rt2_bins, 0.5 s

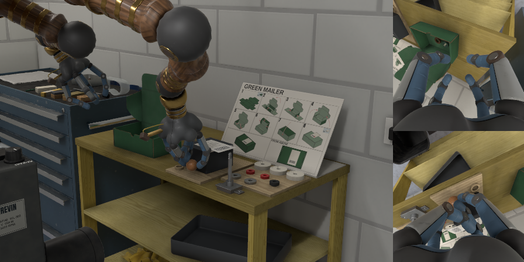R 448 -382 53, 36 9 -93, 90 23 37, 0, tips 0 34 118, 10 0 179, 0 -2 159, -41 0 180. L 543 124 171, 36 -44 -83, -63 54 -56, 60, tips 0 40 179, 40 0 179, 0 -40 179, -40 0 178. Base. Camera -746 -1324 573, 77 58 -27, 60 -80 0

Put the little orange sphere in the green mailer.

0 141 166 175 124 143 142 255 128 128 128 128 128 128 128 128 128 128 128 128 128 128 128 128 128 128 177 128 128 128 128 128 128 128 128 128 128 128 128 128 128 128
